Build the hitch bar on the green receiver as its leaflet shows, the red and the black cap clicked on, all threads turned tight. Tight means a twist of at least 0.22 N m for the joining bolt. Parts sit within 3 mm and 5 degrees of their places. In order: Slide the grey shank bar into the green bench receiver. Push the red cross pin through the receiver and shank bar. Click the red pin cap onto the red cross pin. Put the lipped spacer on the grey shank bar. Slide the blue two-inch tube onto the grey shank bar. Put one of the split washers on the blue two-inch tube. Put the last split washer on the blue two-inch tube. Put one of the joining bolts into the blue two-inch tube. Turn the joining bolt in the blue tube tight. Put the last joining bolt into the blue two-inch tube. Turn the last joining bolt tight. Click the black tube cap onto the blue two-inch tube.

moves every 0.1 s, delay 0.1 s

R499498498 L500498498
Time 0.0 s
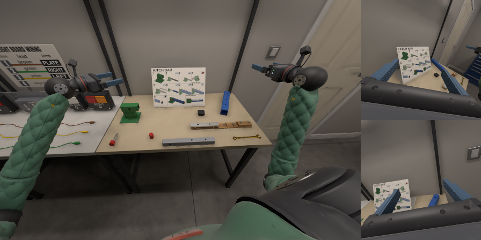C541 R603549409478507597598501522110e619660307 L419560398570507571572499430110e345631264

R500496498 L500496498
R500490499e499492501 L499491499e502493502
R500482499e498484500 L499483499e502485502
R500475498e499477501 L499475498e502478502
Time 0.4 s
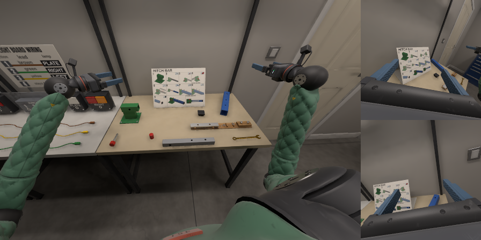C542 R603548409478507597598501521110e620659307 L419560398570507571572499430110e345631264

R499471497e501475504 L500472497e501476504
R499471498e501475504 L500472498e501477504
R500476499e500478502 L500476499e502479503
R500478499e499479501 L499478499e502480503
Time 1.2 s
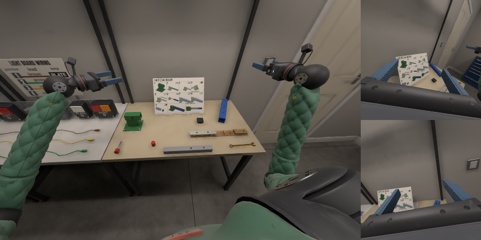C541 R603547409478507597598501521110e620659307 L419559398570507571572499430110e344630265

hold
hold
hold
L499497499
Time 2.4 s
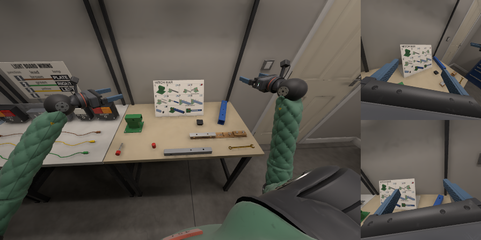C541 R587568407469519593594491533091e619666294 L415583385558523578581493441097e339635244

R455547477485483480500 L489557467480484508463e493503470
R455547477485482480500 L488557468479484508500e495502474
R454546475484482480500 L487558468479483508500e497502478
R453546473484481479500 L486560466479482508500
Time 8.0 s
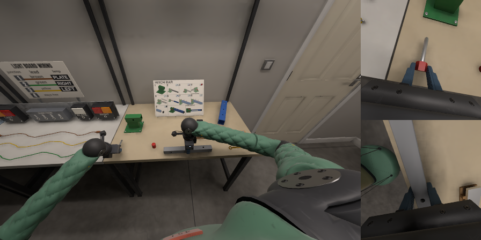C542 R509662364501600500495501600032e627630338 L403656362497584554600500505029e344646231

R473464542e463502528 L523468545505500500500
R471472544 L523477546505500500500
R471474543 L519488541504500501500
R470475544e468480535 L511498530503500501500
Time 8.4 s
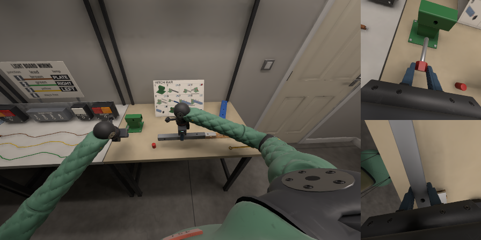C542 R498651382501600499494501600031e611630349 L413645381497581559600500505029e353647251

R470476544e474462541 L504504518502500500500
R470477545e476452543 L501505507
R470480543e474455538
R470483543e467471529
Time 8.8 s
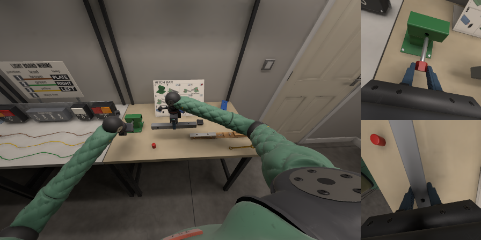C542 R485646401501600499495501600032e601613364 L415647388497580560600500505029e356648254

R470486542501501501500e461486521 L499498499
R471492534e460495516
R475497526e466499511
R481500515e474502507
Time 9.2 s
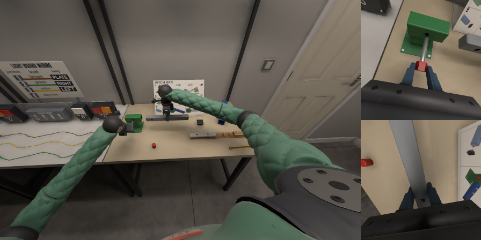C542 R474646417500600500495501600032e588610370 L415647388497580560600500505029e356648254

R486500507e480502504
R493497501e487502502
Re491500502
hold
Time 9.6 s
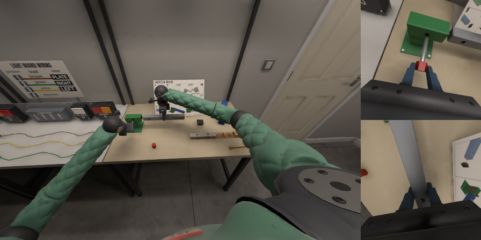C542 R469649420500600500495500600032e585611371 L415647388497580560600500505029e356648253

hold
hold
hold
R499490498
hold
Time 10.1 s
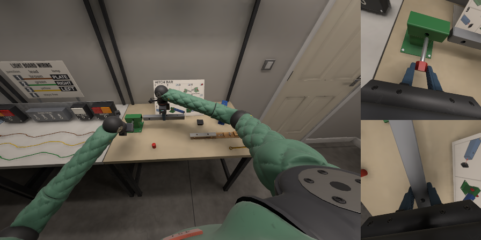C542 R469649420500600500495500600032e585611371 L415647388497580560600500505029e356648254

R499490498
hold
L499498498
hold
R497491498
R493491498500499499500 L500498498
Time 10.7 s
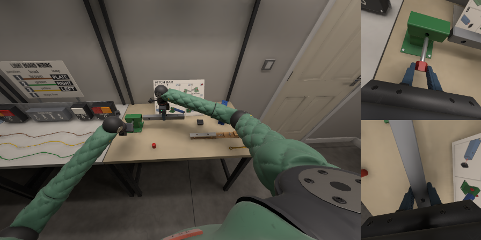C542 R468649420500600500495500600032e584611371 L415647388497580560600500505029e356648253

R490491498
R489491499
R489491499
R487491498
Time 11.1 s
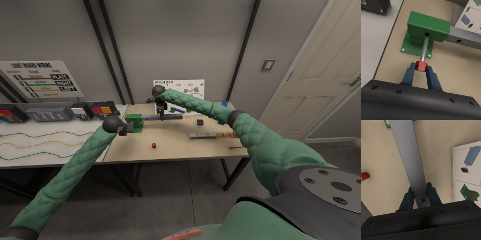C542 R464649420501600500495500600032e580611372 L415647388497580560600500505029e356648253

R482491497
R476491497
R473490497
R471491497
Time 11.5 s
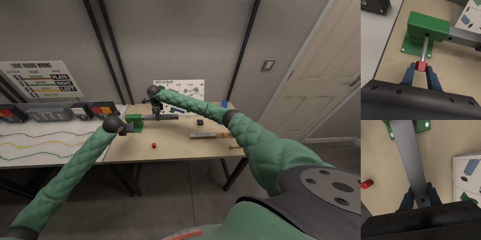C542 R455649420501600500495500600031e571611374 L415647388497580560600500505029e356648253

R472491497
R474491497
R478491497
R484491497
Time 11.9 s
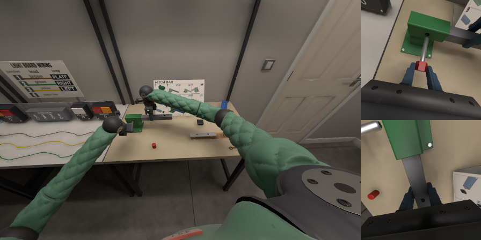C542 R444649419501600500495500600032e562611375 L415647388497580560600500505029e356648253

R489492498
R493494498
R497496498
R499497499
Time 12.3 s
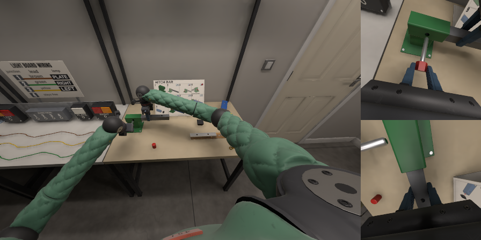C542 R441649419500600500495500600032e558611375 L415647388497580560600500505029e356648254

R499498499
hold
hold
R500492499500500500500
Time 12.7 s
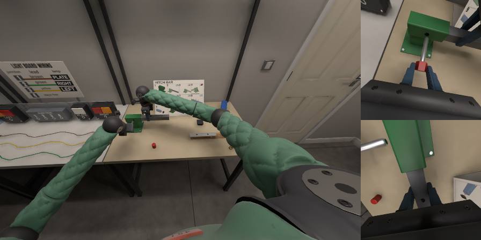C542 R440649420500600500495500600032e558611376 L415647388497580560600500505029e356648254

hold
hold
hold
R501491498
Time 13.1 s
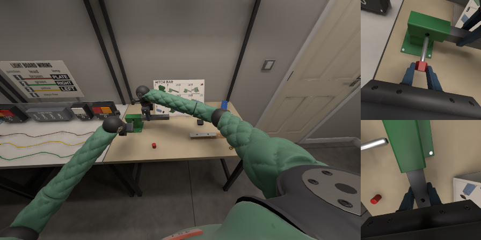C542 R441649419500600500494500600032e558610375 L415647388497580560600500505029e356648254

hold
hold
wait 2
R500497499500500500528
hold
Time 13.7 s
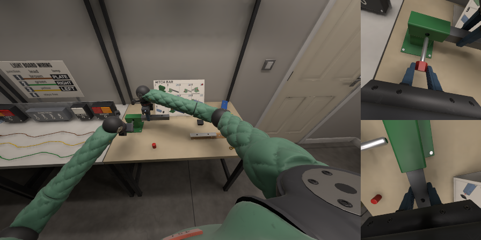C542 R441649419500600500495500600032e559610375 L415647388497580560600500505029e356648254

hold
hold
hold
R501502499
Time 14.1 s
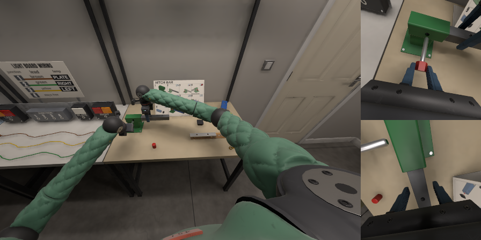C542 R441649420500600500495500600060e558610376 L415647388497580560600500505029e356648254

R501495499
R500484499
R501473497
R503468495
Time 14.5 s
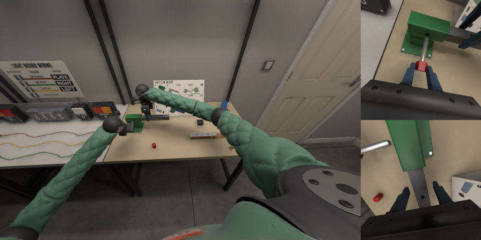C542 R441643419500600500495500600060e558608377 L415647388497580560600500505029e356648254

R508472486500500504500e515484506
R516483471500501512500e539498498
R522495460499501522495e559519485
R523505455499501530500e570538470
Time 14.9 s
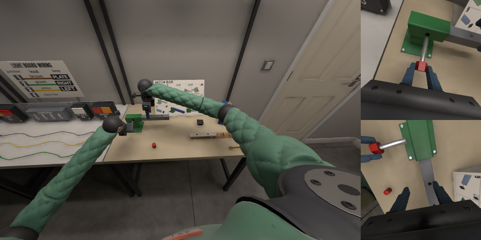C542 R446636409483599500496499600060e575608375 L415647388497580560600500505029e356648254

R521509455499501533500e575535464
R520512455498501535500e581518463
R518513456498501535500e581502464
R516513458498501533500e570504462
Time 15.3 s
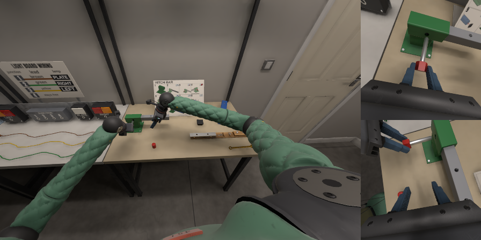C542 R454641391439579500498499600055e608615361 L415647388497580560600500505029e355648254

R515513461498501531500e556515457
R513518462499501527500e544522456
R511523464499501522500
R505525472500501515500
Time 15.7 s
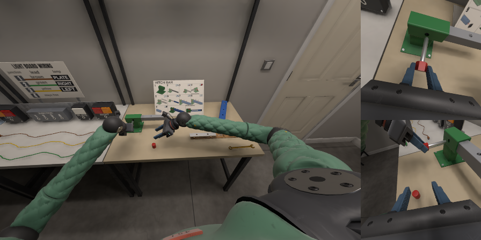C542 R459648375414551500500500600055e628622343 L415647389497580560600500505029e355648255

R499522483
R496513492
hold
R499500498
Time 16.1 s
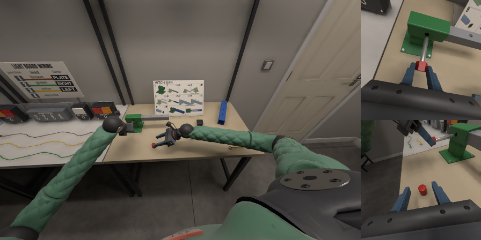C542 R459655371411546500500500600055e630626339 L414647389497580560600500505029e355648255

hold
R500498498
hold
R499499499 L499498500
R497502499 L499498503
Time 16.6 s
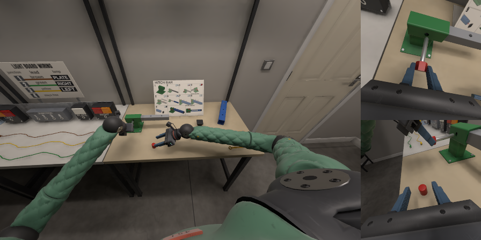C542 R459655371411546500500500600055e630626339 L414647389497580560600500505029e355648255

R495506499500500500490 L498498506501499499500
R492512499 L499498508
R490515499 L499498508
R489515499 L499498510
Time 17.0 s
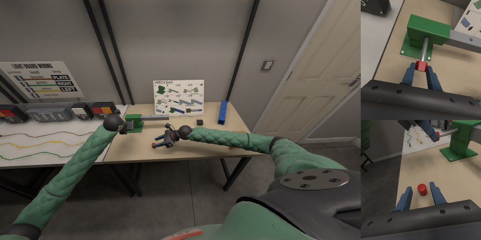C542 R456660371411546500500500600045e627629339 L414647393497579561600499506029e357648257

R490513498 L499498512
R493510499 L499497513
R495506498 L499498514
L499498515
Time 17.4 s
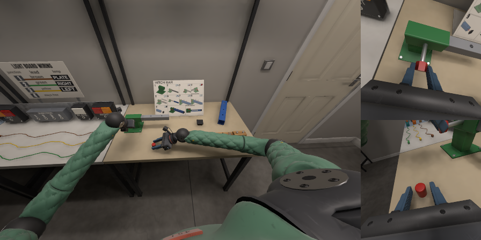C542 R453665371411545500500500600045e623633338 L414647399497580560600499506029e358647262

L498497515
L498497515
L498497516
L499498513
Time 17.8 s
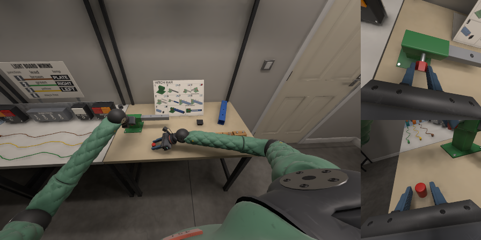C542 R453665371411546500500500600045e623633338 L413647406497580560600499506029e360645267

L499498510
L499498506
L499498503
hold
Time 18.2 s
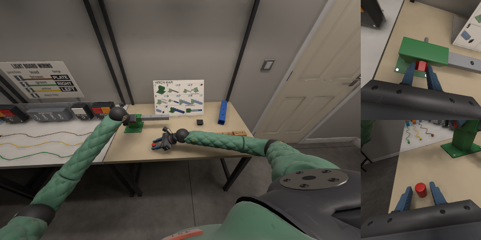C542 R453665371411546500500500600045e623633338 L413647410497580560600499506029e361644269

hold
R499499499500500500460 L500498499
R499499499500500500460
R500498499500500500460
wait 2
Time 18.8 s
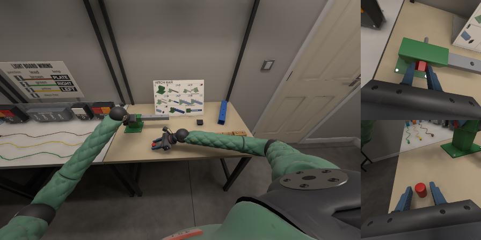C542 R453665371411545500500500600045e623633338 L413647410497580561600499506029e362644270

hold
R499499498500500500474
hold
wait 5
R500486499
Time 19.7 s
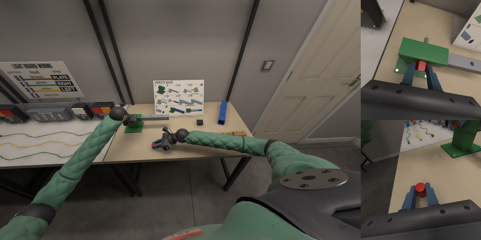C542 R453665371411545500500500600024e623633338 L413647410497580561600499506029e362644270

R499472500499500499500
R498456504496502497500e495487516
R496447510490505495500e489484522
R493444519482508491500e479482529
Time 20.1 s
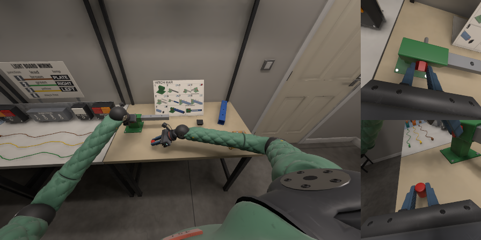C542 R452652373412548500503505600024e622627344 L413647410497580561600499506029e362644270

R490448528475511488500e469481535
R487455538472512486500e460482538
R485464546472513485500e453483538
R482474551472513485500e448483536
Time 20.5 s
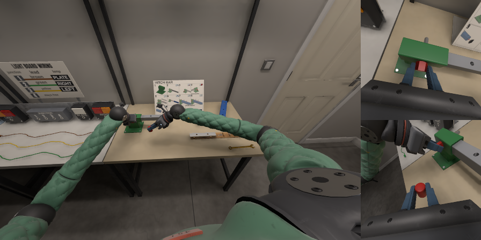C542 R448632387421561493522538590024e608619358 L413647410497580561600499506029e362644270

R480482553472513485500
R477490554472513485500
R475496554472513485500
R472503552472513486500
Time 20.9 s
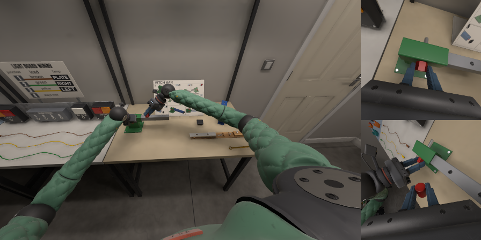C542 R439626410434571478548564560024e585612371 L414647409497580561600499506029e362644269

R470510548473513486500
R466518543473513485500
R463525536475512486500
R463532525481510489500
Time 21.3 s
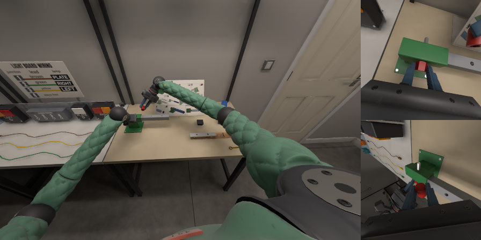C542 R426632430443571458570568521024e555606377 L414647409497580561600499506029e362644269

R465534516488507493500
R472529507495504497500
R479524502
R490515499
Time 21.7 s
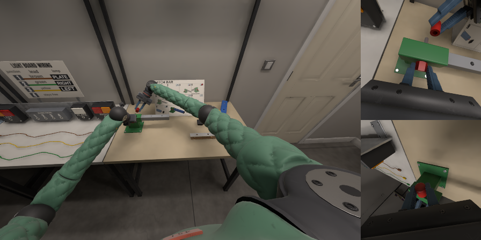C542 R413645436445568451577564504024e536606376 L414647409497579561600499506029e363644269

R498504499501500500500
R501499499
hold
hold
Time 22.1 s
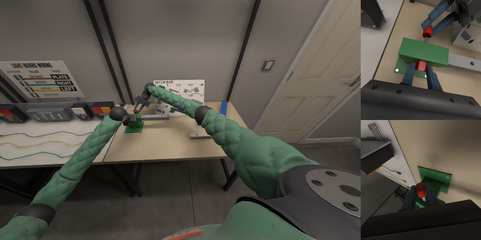C542 R411648437445568452577564504024e535606376 L414647409497580561600499506029e362644269

hold
hold
R501498499
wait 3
R502498496 L500498500
R502498494 L500498501
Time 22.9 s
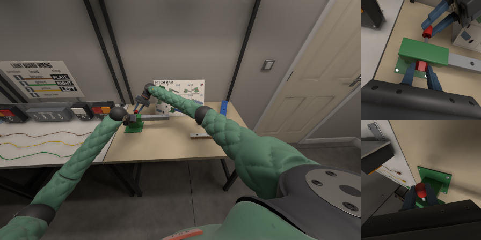C542 R411648437445568452577564504024e535607376 L414647409497580561600499506029e362644269

R502498492 L500497502
R502498492 L500497504
R502499491
R501499489 L500498505
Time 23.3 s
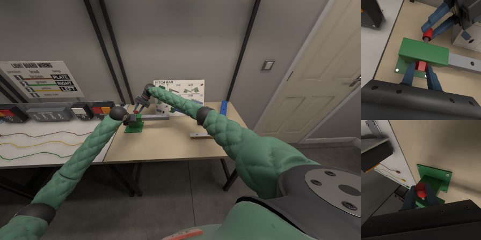C542 R412647434445569452577564504024e538608376 L414647409497580560600499506029e363644270

R502499490
R501499491
R501500492
R501499492
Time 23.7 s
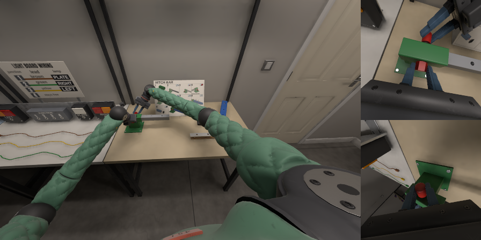C542 R412647430445568452577564504024e540610376 L414647410497580560600499506029e363644270

R502499491
R502500489
hold
R501499490 L499497505
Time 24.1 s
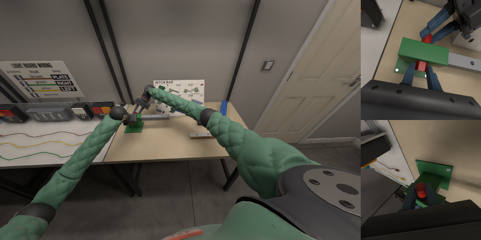C542 R412647429444569454576564503024e543611375 L414647409498581559600499505029e362644269

R500499494 L499497504
R500500499 L499497503
R500500501 L500497501
R501500502 L500498499
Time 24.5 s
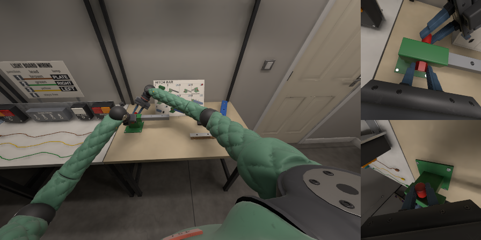C542 R412647429445568452576564504024e541610375 L414647409497580560600499506029e362644269

hold
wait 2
R501499500500500500500 L500497499
R501499499500500500521 L500497498500500500526
hold
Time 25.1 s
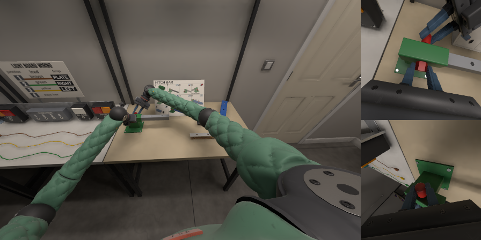C542 R412647429445568451577564504024e540610375 L414647409497580560600499506029e362644269

L500497499
R500497499500500500500
R502496499 L501496497
R509487499 L501487490
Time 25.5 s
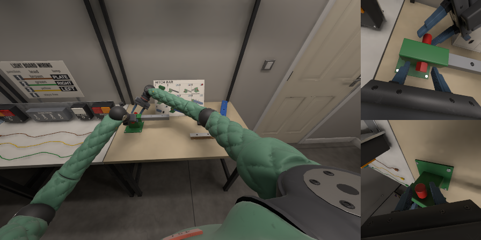C542 R412647429445568451577564503045e541610375 L414646409497580560600499506055e362644269

R519477500501500500500 L500477482501501500500
R530467500503499501500 L496471473503506499500
R538462499506498502515 L491471467505513498500
R546462498516495505500e546495502 L487477468508522497500
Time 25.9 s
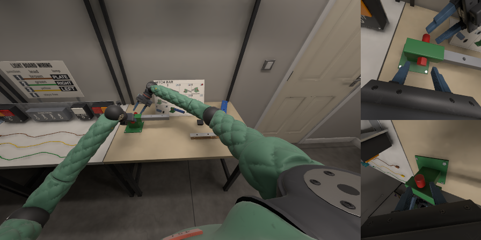C542 R421638429445569453576565506045e554607377 L413637400502578563600498500055e354642260

R548468497525491508500 L486484472510528496500
R550475497530489509500 L484488473511531495500e468489453
R547481496532488509500 L483489473511531495500e472488457
R550487494533487508500 L481490472512532495500e475486461
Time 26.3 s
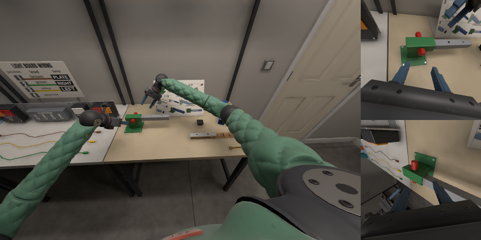C542 R441625429442577474566564540060e582605375 L406631389532568566592496460055e340636241

R554491491532487506500 L481491472512531495500e481488467
R559494488529487503500 L479491471510527495500e488492473
R564499484526486501500 L478491471508522496500
R564504482522486499500 L481493476505513497500
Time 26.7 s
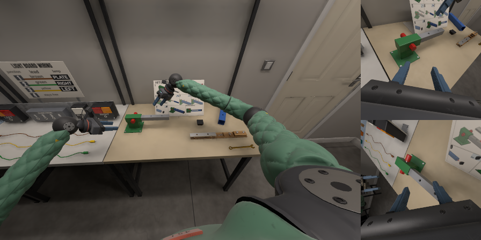C542 R465622425439579498551541576060e612602366 L398627377562555556568499426055e332632227

R564508481521486498500 L485495482
R561510481520487498500 L492497491
R563514480520487498500 L497499496500501500500
R560517479518486497500
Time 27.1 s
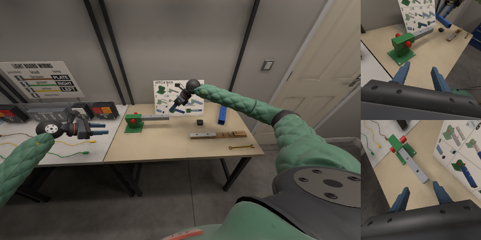C542 R491626417440579512534512593060e639596350 L392626371567552553562500421055e330631223

R560520478515486495500
R558522476508486493500
R559525474501485491500
R555527473497485491500
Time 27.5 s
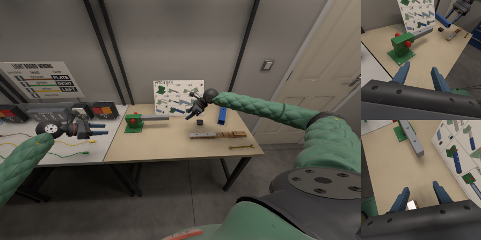C541 R517636408444582514514493599060e658584334 L392626371567553552561500421055e330631223

R553530473495487492500
R546533475494491494500
R537533479495494496500
R520529485
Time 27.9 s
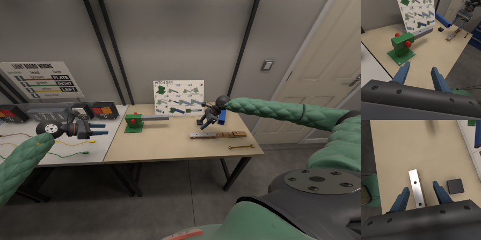C541 R538649398451587500497499600060e666575325 L392626371567553552561500421055e330631223

R507523491
R499513495
hold
hold
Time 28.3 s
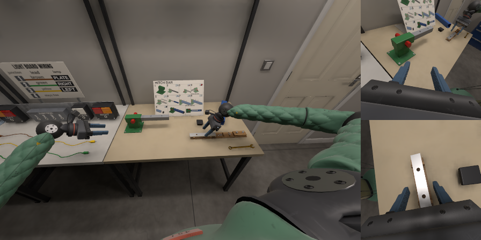C541 R541658394452588498495500600060e666576324 L392626371567553552561500421055e330631223

R500498499
hold
hold
R499498499
hold
R499498499
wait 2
